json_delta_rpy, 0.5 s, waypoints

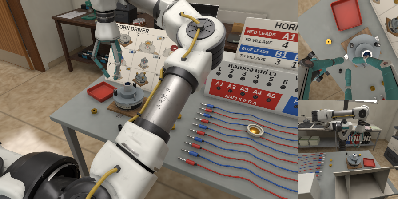R 573 9 1001, -1 0 -100, 37 -93 0, 25, tips 0 -19 199, 16 9 199, -17 10 199. Base. Camera 0 -333 1385, 75 25 -61, 32 -95 0

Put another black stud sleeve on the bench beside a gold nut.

{"arm": {"position": {"x": 29.1, "y": 16.4, "z": -90.9}, "rotation": {"roll": 0.3, "pitch": -0.5, "yaw": 1.5}, "thumb": {"thumb_x": 0.0, "thumb_y": 0.4, "thumb_z": 0.0}, "index": {"index_x": 0.3, "index_y": 0.1, "index_z": 0.1}, "middle": {"middle_x": 0.1, "middle_y": -0.5, "middle_z": 0.1}}, "base": {"forward": 0.0, "left": -0.2, "turn_left": 0.0}}
